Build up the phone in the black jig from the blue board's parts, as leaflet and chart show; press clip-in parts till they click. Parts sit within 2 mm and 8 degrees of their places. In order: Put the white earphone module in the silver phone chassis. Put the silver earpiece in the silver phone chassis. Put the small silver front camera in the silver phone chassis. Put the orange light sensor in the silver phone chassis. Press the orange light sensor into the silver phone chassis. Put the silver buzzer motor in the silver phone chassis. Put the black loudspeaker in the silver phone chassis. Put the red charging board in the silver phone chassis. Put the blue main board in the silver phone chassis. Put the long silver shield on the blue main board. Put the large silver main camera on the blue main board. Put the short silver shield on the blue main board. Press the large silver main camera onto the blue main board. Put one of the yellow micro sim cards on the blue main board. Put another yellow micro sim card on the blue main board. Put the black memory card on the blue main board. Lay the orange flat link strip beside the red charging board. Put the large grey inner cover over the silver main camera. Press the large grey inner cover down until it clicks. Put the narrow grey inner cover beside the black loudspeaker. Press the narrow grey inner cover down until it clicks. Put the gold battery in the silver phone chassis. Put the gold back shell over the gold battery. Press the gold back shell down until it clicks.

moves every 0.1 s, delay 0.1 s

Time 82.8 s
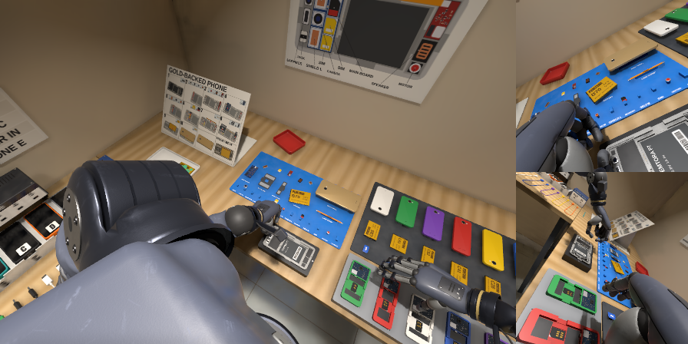C551 R591656282481597518430474566096t515488623i521606624m504606625r487607622l472604602e589617188 L514667332518598495453504412003t518467606i518439608m506457574r491460566l479461559e420617278 E551551

L513498536500499503500
L512500533501499503500e517506530
L510503527501500503500
L508506519500500502500
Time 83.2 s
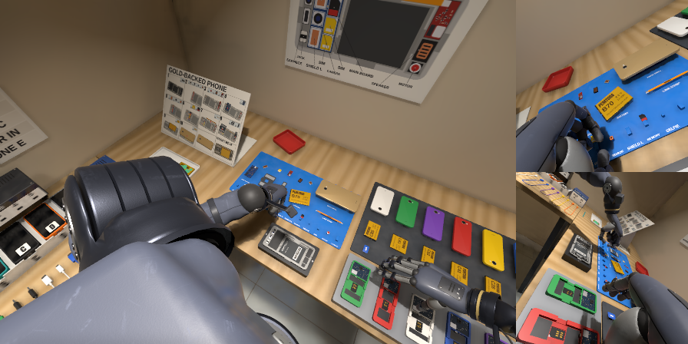C551 R591656282481597518430474566096t515488623i521606624m504606625r487607622l472604602e589617188 L519666346514599496454502411003t518467606i518439608m506457574r491460566l479461559e427620292 E551551

L505508513
hold
hold
L500500500
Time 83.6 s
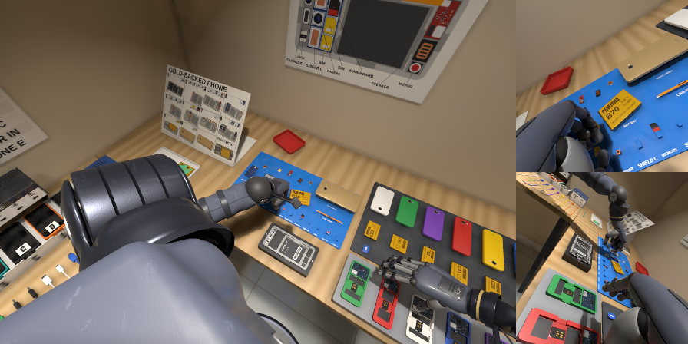C551 R591656282481597518430474566096t515488623i521606624m504606625r487607622l472604602e589617188 L521669352512599495454501411003t518467606i518439608m506457574r491460566l479461559e431621297 E551551

hold
L501502499
L503510497
L505518496501499500500
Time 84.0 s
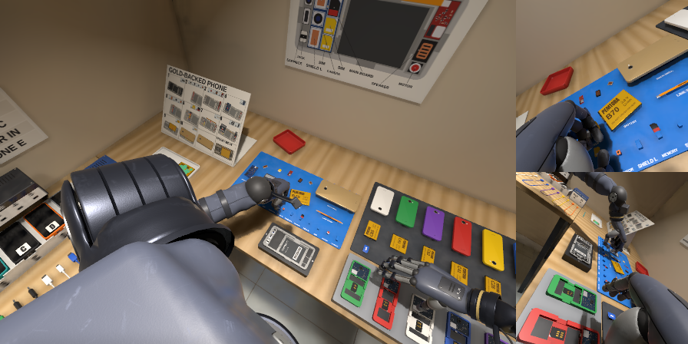C551 R591656282481597518430474566096t515488623i521606624m504606625r487607622l472604602e589617188 L521669352512599496454502411003t518467606i518439608m506457574r491460566l479461559e431621297 E551551

L504519497
L502516498
L500511499
L500506500
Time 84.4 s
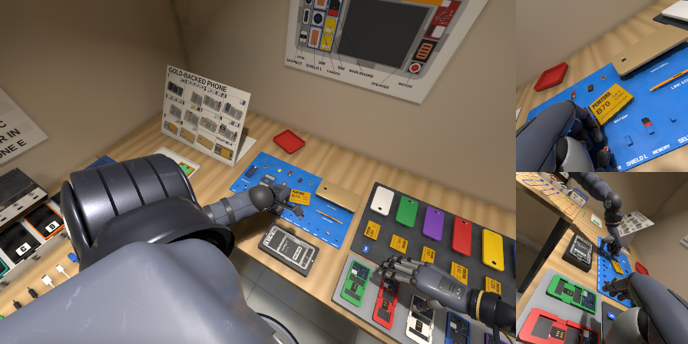C551 R591656282481597518430474566096t515488623i521606624m504606625r487607622l472604602e589617188 L523676351512599496455502411003t518467606i518439608m506457574r491460566l479461559e434624294 E551551

hold
hold
Lt500496501i501505500
hold
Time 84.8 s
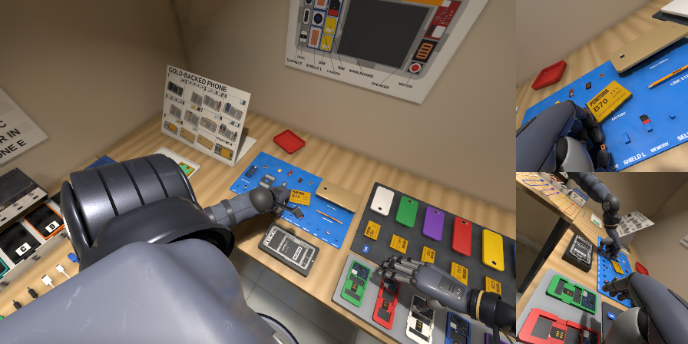C551 R591656282481597518430474566096t515488623i521606624m504606625r487607622l472604602e589617188 L523678351512599496455502411003t518467606i518439608m506457574r491460566l479461559e434624293 E551551

Lt500496500i501505500
Li501505500
Li500505499
Lt500503499i500501499
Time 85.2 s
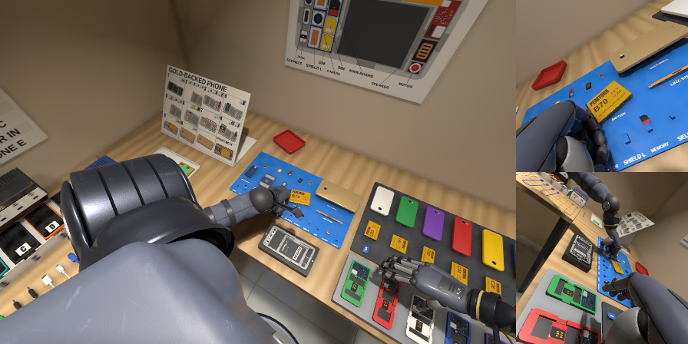C551 R591656282481597518430474566096t515488623i521606624m504606625r487607622l472604602e589617188 L523678351512599496455502411000t518463607i519446609m506457574r491460566l479461559e434624293 E551551

Lt500500498i500502498m500500499r499500499l500500499
Lt500498498m500500497r500500497l500500497
Li500503499r500500497
L500498500m500500497r500500497
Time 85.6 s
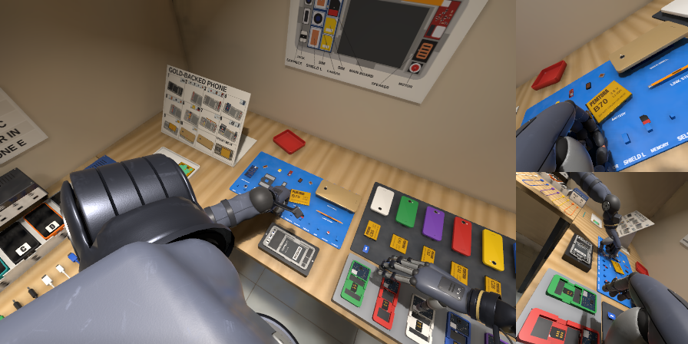C551 R591656282481597518430474566096t515488623i521606624m504606625r487607622l472604602e589617188 L523678351512599496455502411000t518464605i519447607m506457572r490460564l479461557e434624293 E551551

L500496500t500497499m500500497r500500497l501499498
L500492500i500503499m500500497r500500497l501499498
L500491500m500500497l500500498
L500494500m500500497r500499498l500500498
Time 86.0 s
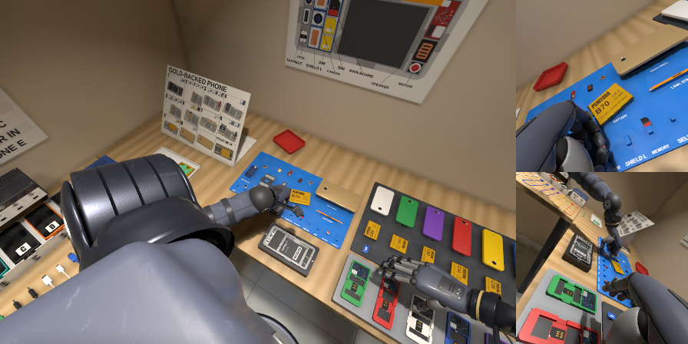C551 R591656282481597518430474566096t515488623i521606624m504606625r487607622l472604602e589617188 L523676351512599497455502411000t517464606i519448607m507457569r490460561l479460555e434624294 E551551

L500497500
hold
Lt500496498m500499499r499499499l500499499
L500499499
L499492498
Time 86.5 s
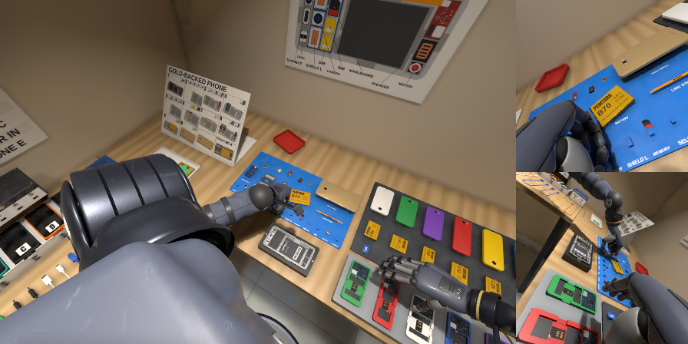C551 R591656282481597518430474566096t515488623i521606624m504606625r487607622l472604602e589617188 L523674351512599496455502411000t517464606i519448607m507456566r490459559l479460553e434623294 E551551

L498485495
L493483485
L488486473
L486492465
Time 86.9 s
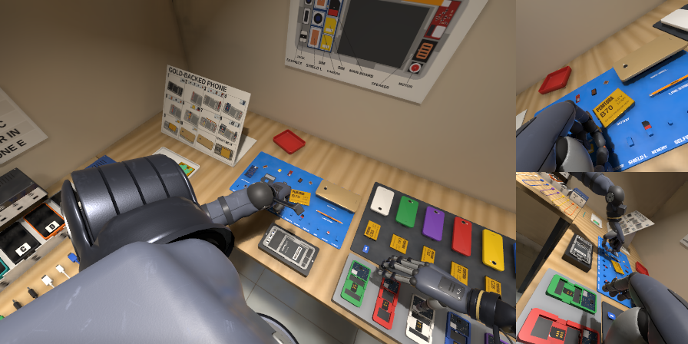C551 R591656282481597518430474566096t515488623i521606624m504606625r487607622l472604602e589617188 L521669348512599496455502411000t517464606i519448607m507456566r490459559l478459553e431622292 E551551

L485500463e482493474
L487508469
L491513478
L496514489499500500500
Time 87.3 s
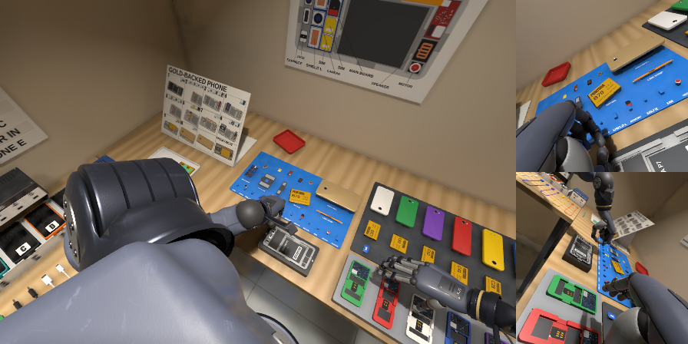C551 R591656282481597518430474566096t515488623i521606624m504606625r487607622l472604602e590617188 L516669334512599497455503411000t517464606i519448607m507456566r490459559l478459553e424620282 E551551

L498513496
hold
L500502500
hold
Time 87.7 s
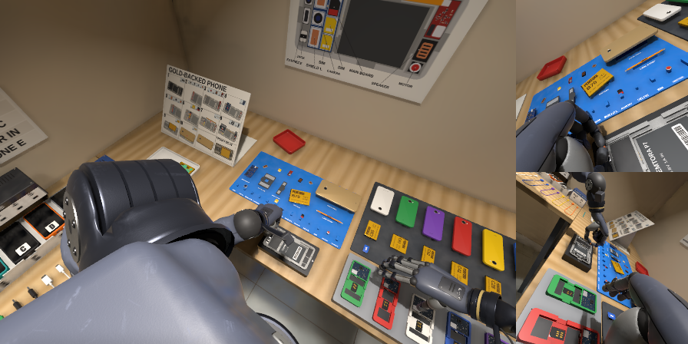C551 R591656282481597518430474566096t515488623i521606624m504606625r487607622l472604602e589617188 L514674330512599496455502411000t517464606i519448607m507456566r490459559l478459553e423619278 E551551

hold
hold
L500500499
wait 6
L499501500
hold
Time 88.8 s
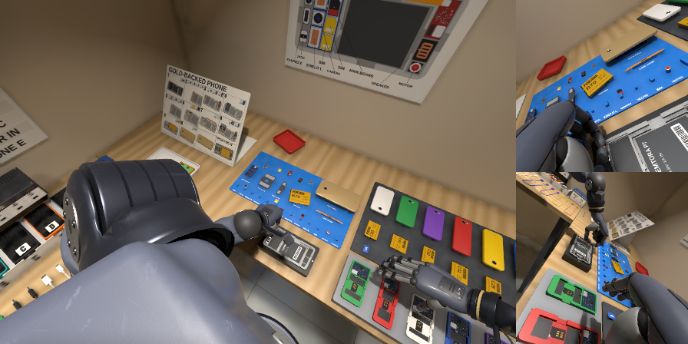C551 R591656282481597518430474566096t515488623i521606624m504606625r487607622l472604602e589617188 L514674330512599496455502411000t517464606i519448607m507456566r490459559l478459553e423619278 E551551

hold
hold
hold
hold
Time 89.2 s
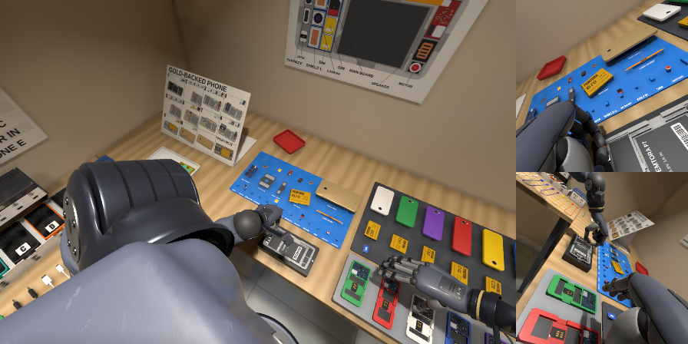C551 R591656282481597518430474566096t515488623i521606624m504606625r487607622l472604602e589617188 L514674330512599496455502411000t517464606i519448607m507456566r490459559l478459553e423619278 E551551

hold
L500500500
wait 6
L500499500
hold
hold
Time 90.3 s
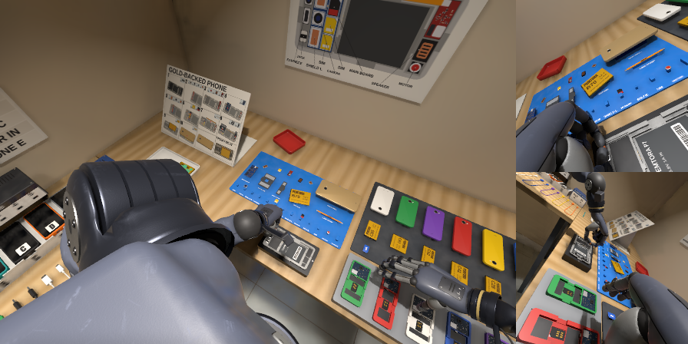C551 R591656282481597518430474566096t515488623i521606624m504606625r487607622l472604602e589617188 L514674330512599496455502411000t517464606i519448607m507456566r490459559l478459553e423619278 E551551

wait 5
Lt501495498i500502500r500499499
hold
hold
hold
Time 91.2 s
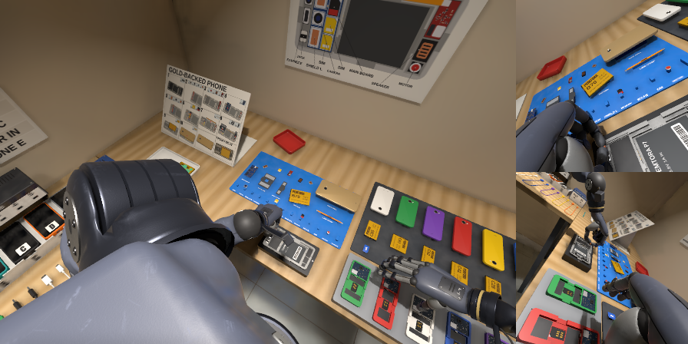C551 R591656282481597518430474566096t515488623i521606624m504606625r487607622l472604602e589617188 L514674330512599496455502411000t518463607i519448608m507456566r490458558l478459552e423619278 E551551

hold
hold
hold
hold
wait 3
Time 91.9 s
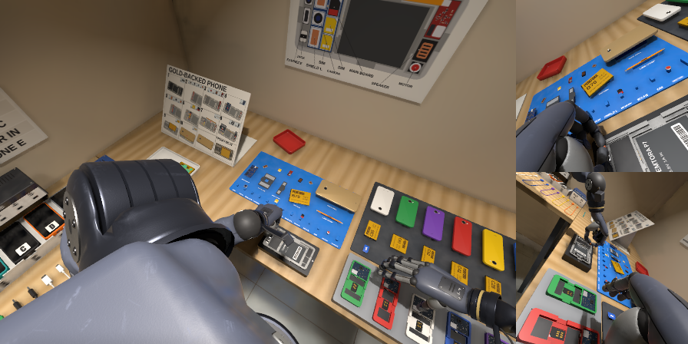C551 R591656282481597518430474566096t515488623i521606624m504606625r487607622l472604602e589617188 L514674330512599496455502411000t518463607i519448608m507456566r490458558l478459552e423619278 E551551

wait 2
Lt500498498i500501499
Lt500500499i500501500
Lt500502500i500498500
Lt500503500i499497500
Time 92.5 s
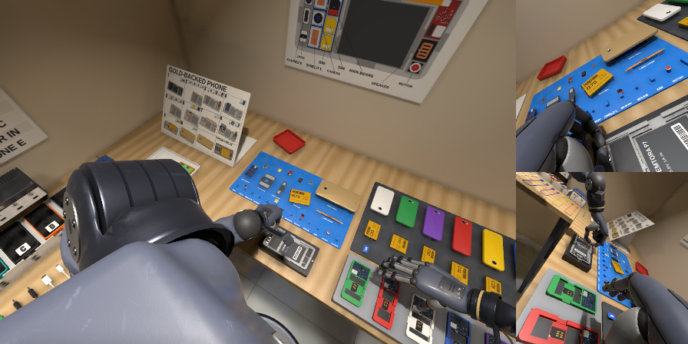C551 R591656282481597518430474566096t515488623i521606624m504606625r487607622l472604602e589617188 L514674330512599496455502411000t517464606i519448608m507456566r490458558l478459552e423619278 E551551

Lt500504501i499495500
Lt500503500i499493500m500500502r500501502l500501502
Lt500501500r500501505l501502503
Lt500499500m500502505r500501504l500501505
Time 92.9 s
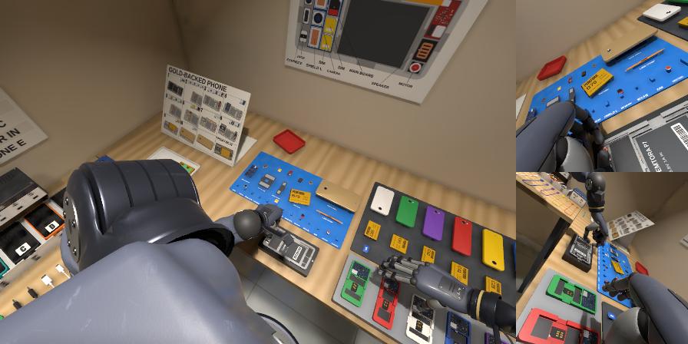C551 R591656282481597518430474566096t515488623i521606624m504606625r487607622l472604602e589617188 L514674330512599496455502411004t517468607i518442608m507456567r490459559l478460554e423619278 E551551

L500499500t500499500r500500504
L500498500m500501504r500500502l500500503
L500495500r500500502
L500492500m500500502r500500502
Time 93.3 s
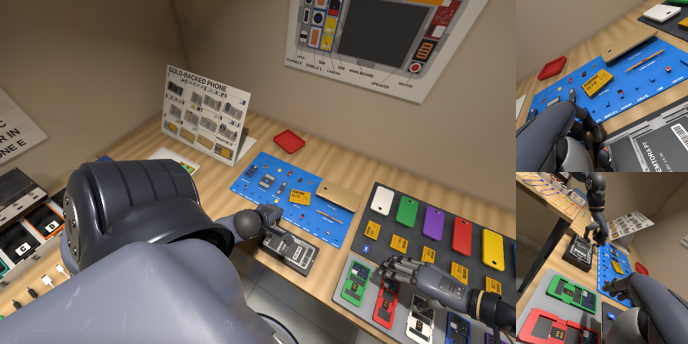C551 R591656282481597518430474566096t515488623i521606624m504606625r487607622l472604602e589617188 L514673330512599496455502411003t517467607i518439608m507458571r490459564l478461558e423619278 E551551

L500492500m500499502l501500501
Lr500501501
L500499499r500501501
hold
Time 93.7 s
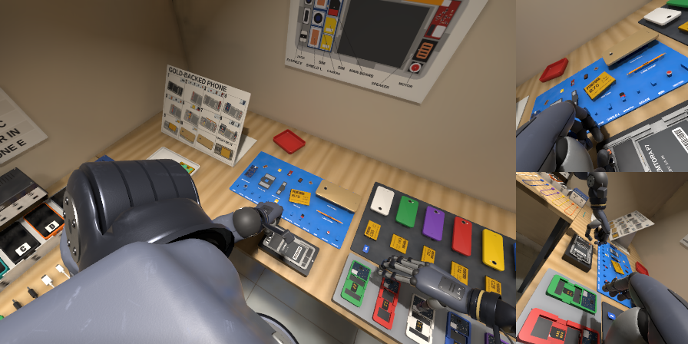C551 R591656282481597518430474566096t515488623i521606624m504606625r487607622l472604602e589617188 L514670330512599496455502411003t517467606i518439608m507457574r490460566l479461559e423619278 E551551

hold
L500491500
L500481500
L500477500
L500478500
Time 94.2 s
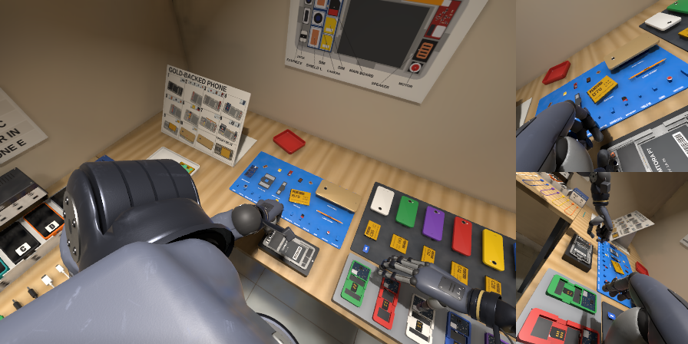C551 R591656282481597518430474566096t515488623i521606624m504606625r487607622l472604602e589617188 L514665330512599496455502411003t517467606i518439608m507457574r490460566l479461559e422619279 E551551

L500486501
hold
L500500500
hold
Li500499500
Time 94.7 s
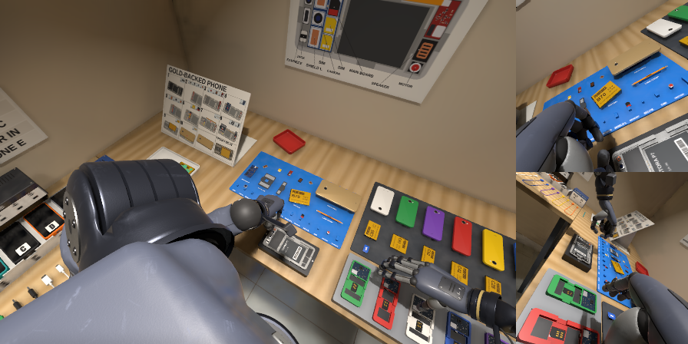C551 R591656282481597518430474566096t515488623i521606624m504606625r487607622l472604602e589617188 L514661330512599496455502411003t517467606i518439608m507457574r490460566l479461559e422618280 E551551

Lt512494502i499493503m499500505r500500501
Lt534479499i496463510m498490532r500500517l500502505
Lt544463489i504434501m496447551r496473548l496493528
Lt535451475i506434488m497403530r492421546l488460544
Lt508449468i508460483m500403494r493402515l477426525
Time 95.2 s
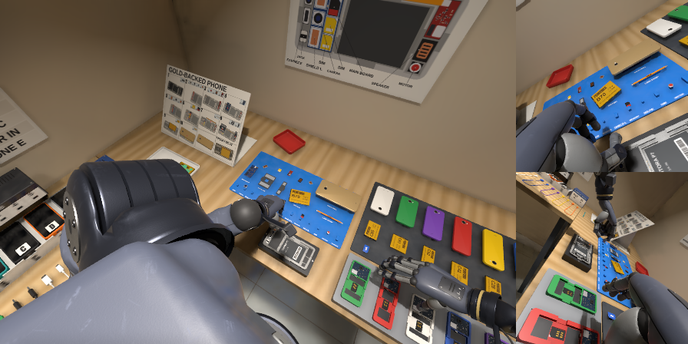C551 R591656282481597518430474566096t515488623i521606624m504606625r487607622l472604602e589617188 L514661330512599496455502411010t550449607i515401619m504445609r490459589l481461569e422618280 E551551

Lt492463474i507486490r497424483l482428499
Lt495484485i505493493m502489492r501477488l495456483
Lt497499500i500506506m500508506r501497497l501489492
Lt498516511i492536523m499547520r501524514l503503502
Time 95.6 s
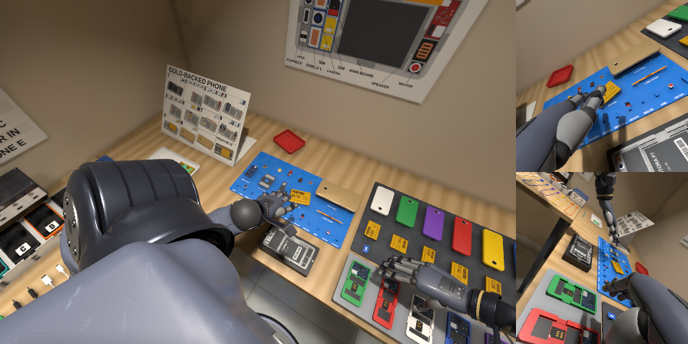C551 R591656282481597518430474566096t515488623i521606624m504606625r487607622l472604602e589617188 L514661330512599496455502411027t560398573i526361602m504350606r483361604l458384591e422618280 E551551

Lt487529516i490570527m500587499r503567510l507539515
Lt475540509i495578514m502587466r506591476l515572495
Lt468542496i499553501m503554453r506569452l515569467
Lt476529493i501524497m502517469r503528454l504538457
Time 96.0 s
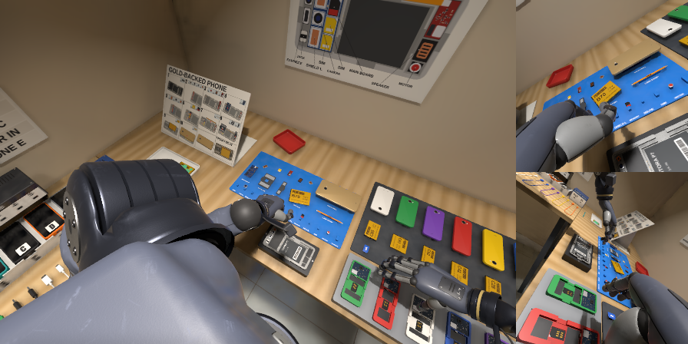C551 R591656282481597518430474566096t515488623i521606624m504606625r487607622l472604602e589617188 L514661330512599496455502411000t547425589i516425629m504439609r487432614l473423603e422618280 E551551

Lt488516495i500504499
Lt495505498i501505499m500501494r500500492l504500492
L500501500501500500500t497503498l502500498
L499505499507500499500t497502499i500504499
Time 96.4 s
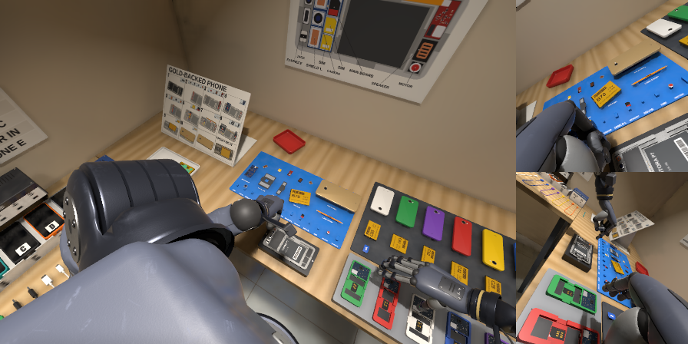C551 R591656282481597518430474566096t515488623i521606624m504606625r487607622l472604602e589617188 L514661330512599496455502411000t524454581i517448626m506456578r490460568l476461561e422618280 E551551

L498511497514499498500
L498516495517499497500
L498517494517499497500e504497459
L499515495517499497500e505497465
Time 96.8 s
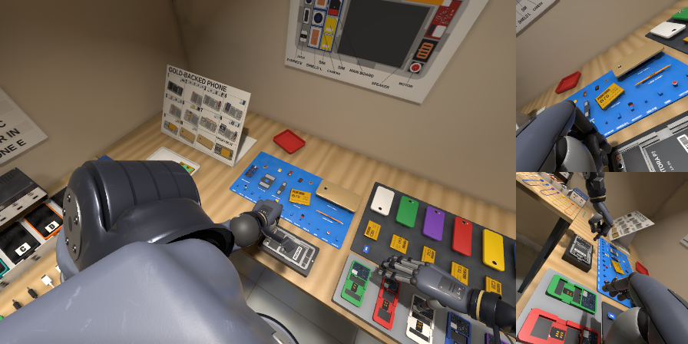C551 R591656282481597518430474566096t515488623i521606624m504606625r487607622l472604602e590617188 L514665330514598512456518412000t521456580i517452625m506457575r490460566l478461560e422618269 E551551

L500512496516499498500e506497472
L500508498510499499500e504499486
L500505499504500499500e499499499
L499503500e496499506
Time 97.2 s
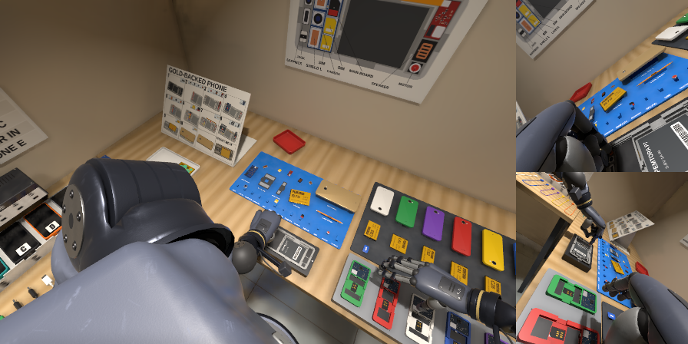C551 R591656282481597518430474566096t515488623i521606624m504606625r487607622l472604602e589617188 L514670329517593533458537417000t521456580i517452625m506457575r490460566l478461560e424617258 E551551

L498502500e495499507
Le497499505
L498501499
hold
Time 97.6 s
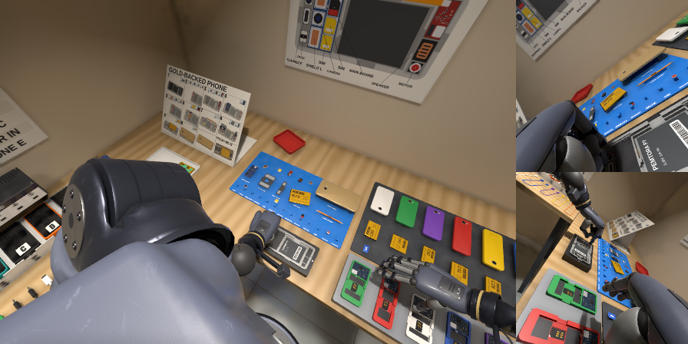C551 R591656282481597518430474566096t515488623i521606624m504606625r487607622l472604602e589617188 L513670329518593533458538418000t521456580i517452625m506457575r490460566l478461560e422617260 E551551

L498501499
hold
hold
L499498501
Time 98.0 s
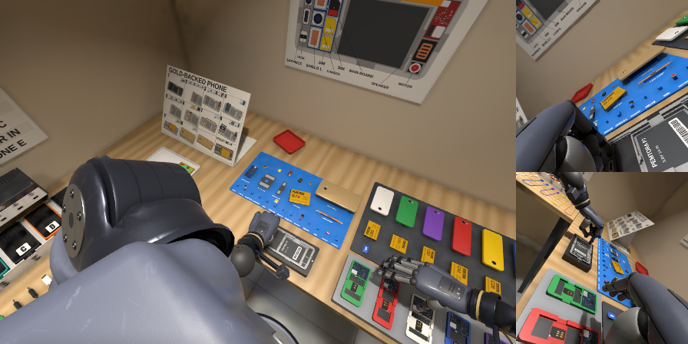C551 R591656282481597518430474566096t515488623i521606624m504606625r487607622l472604602e589617188 L513670328518593533458538418000t521456580i517451625m506457575r490460566l478461560e422616260 E551551

L499494501
L500487501i500501500
L500483500
L500488499
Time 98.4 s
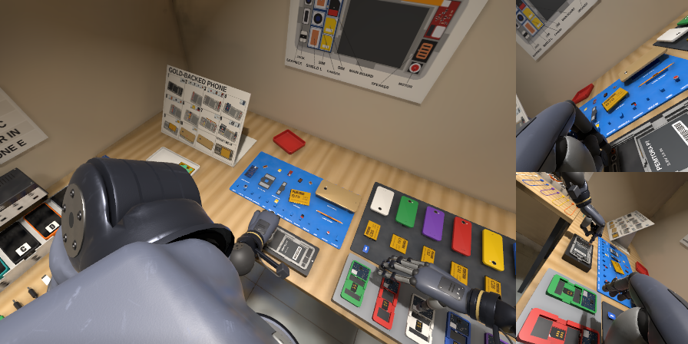C551 R591656282481597518430474566096t515488623i521606624m504606625r487607622l472604602e589617188 L513668329517593533458537417000t521456580i517452625m506457575r490460566l478461560e421616260 E551551

hold
hold
hold
L502505501
L503510502
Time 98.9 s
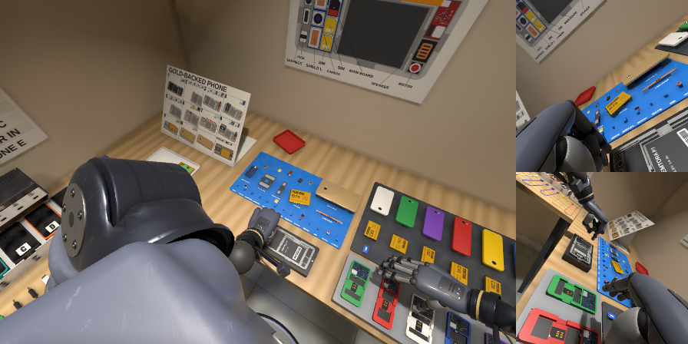C551 R591656282481597518430474566096t515488623i521606624m504606625r487607622l472604602e589617188 L513665328517593533458537417000t521456580i517453624m506457575r490460566l478461560e420615261 E551551

L502511502
L501510501e502503502
L500507501
L500505500
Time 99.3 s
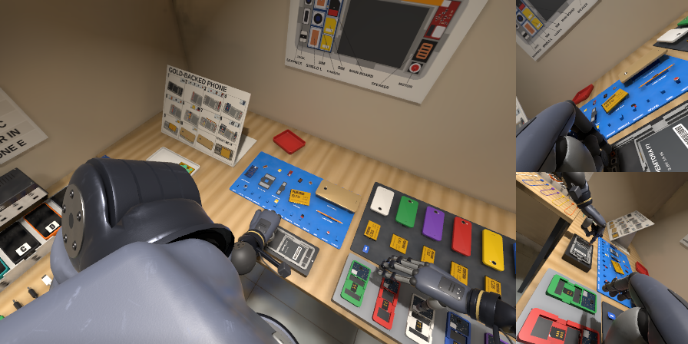C551 R591656282481597518430474566096t515488623i521606624m504606625r487607622l472604602e589617188 L514669329517593533458537417000t521456580i517453624m506457575r490460566l478461560e422616261 E551551

L500503499
hold
L500501498
hold
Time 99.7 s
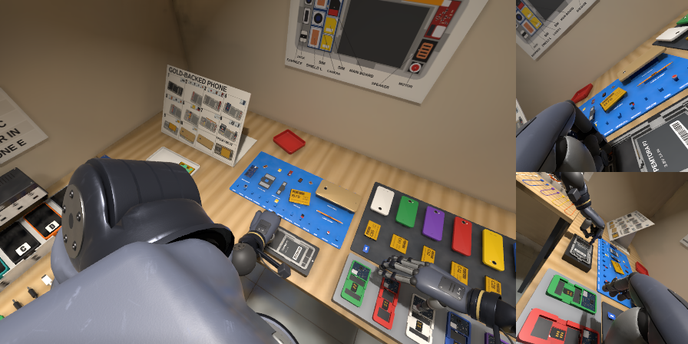C551 R591656282481597518430474566096t515488623i521606624m504606625r487607622l472604602e590617188 L514670329517593533458538418000t521456580i517452624m506457575r490460566l478461560e422617261 E551551

L500501498
hold
L500501498
hold
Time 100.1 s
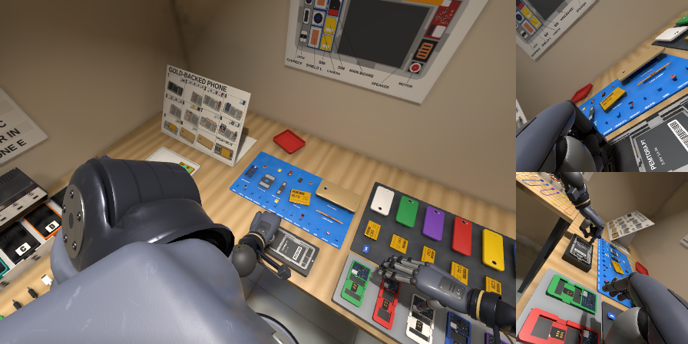C551 R591656282481597518430474566096t515488623i521606624m504606625r487607622l472604602e589617188 L514670328517593533458538418000t521456580i517452625m506457575r490460566l478461560e422617260 E551551

hold
L500500500
L500497500
L500493500
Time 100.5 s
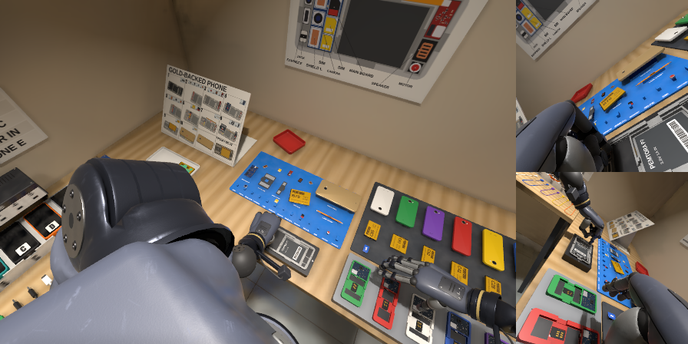C551 R591656282481597518430474566096t515488623i521606624m504606625r487607622l472604602e589617188 L514670328517593533458537417000t521456580i517452625m506457575r490460566l478461560e423616260 E551551

L500487500
L500483500
L500488500
L500495500
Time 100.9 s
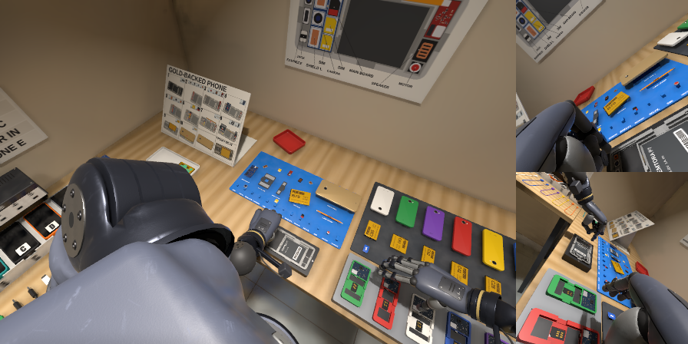C551 R591656282481597518430474566096t515488623i521606624m504606625r487607622l472604602e589617188 L514665328517593533458537417000t521456580i517452624m506457575r490460566l478461560e421616260 E551551

hold
hold
L500493500
L500487500
L500490500
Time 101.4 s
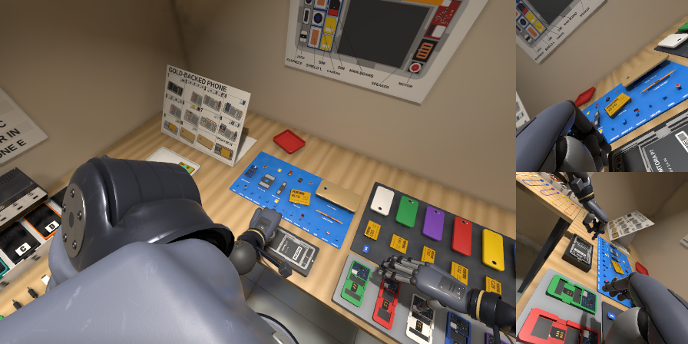C551 R591656282481597518430474566096t515488623i521606624m504606625r487607622l472604602e589617188 L514663328517593533458537417000t521456580i517452624m506457575r490460566l478461560e421615261 E551551

hold
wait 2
Lt500500502i499497501
Lt499502518i498483504
Lt497519538i497462504
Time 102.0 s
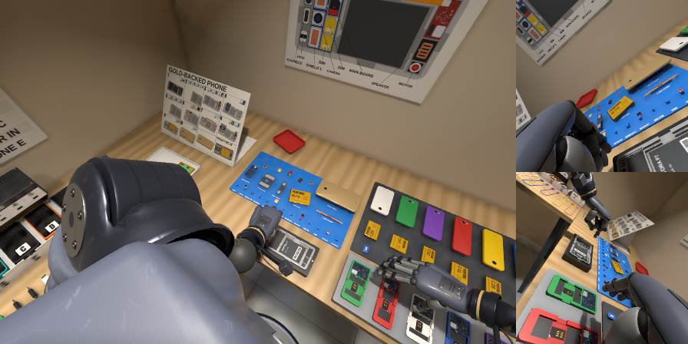C551 R591656282481597518430474566096t515488623i521606624m504606625r487607622l472604602e589617188 L514661328517593533458537417000t521456581i517452625m506457575r490460566l478461560e420615261 E551551

Lt496542540i499453499
Lt496552523i500460495l501500500
Lt498537506
Lt499518498
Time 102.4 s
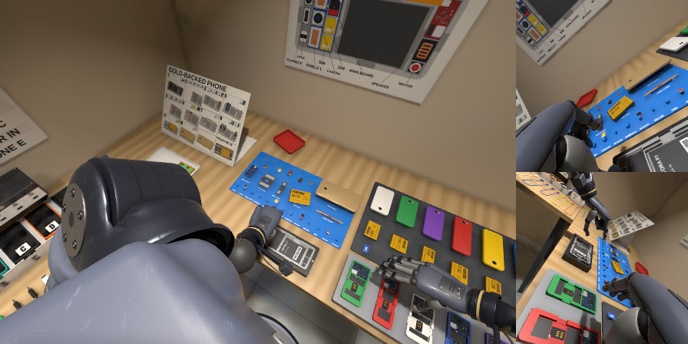C551 R591656282481597518430474566096t515488623i521606624m504606625r487607622l472604602e589617188 L514661328517593533458537417046t517493625i515407627m506457575r490460566l478461560e420615261 E551551

Lt499507499
hold
hold
hold
L507499501497497501500t500490501i500504500
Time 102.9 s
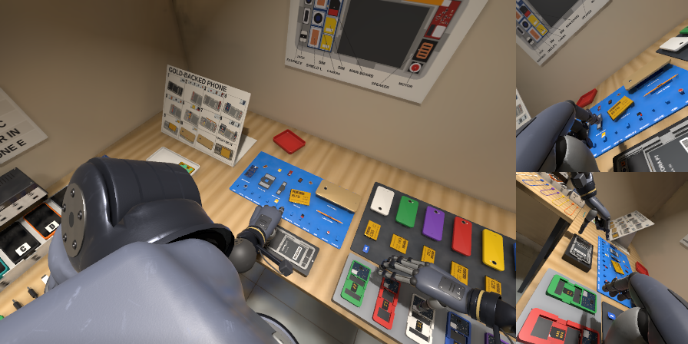C551 R591656282481597518430474566096t515488623i521606624m504606625r487607622l472604602e589617188 L514661328517593533458537417069t515512623i515399625m506457575r490460566l478461560e420615261 E551551

L515499501493495501500t500484501i500511500
L524499501491495501500t500484498e525520517
L530500502490495501500t500488492i500505498e530522527
L537500503490494501500t501487484i500507488e538523532
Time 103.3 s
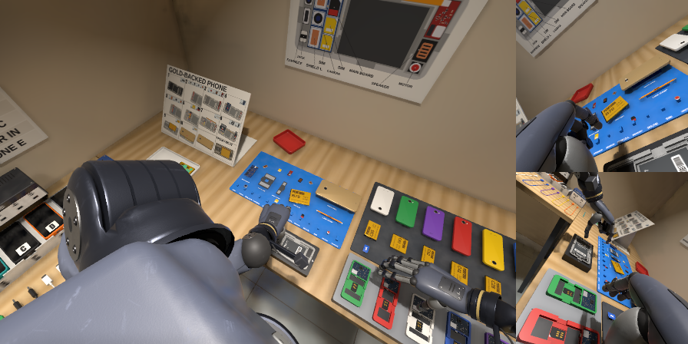C551 R591656282481597518430474566096t515488623i521606624m504606625r487607622l472604602e589617188 L521660328514596525463528412047t515495623i515410626m506457575r490460566l478461560e427620264 E551551

L543499502491494501500t501491485i501511482e546523532
L547499501491494500500t501489490i501510484e549519536
L547500501490494500500t500489496i501509492e550514538
L543502503491495500500t501488499i501511499e547509531
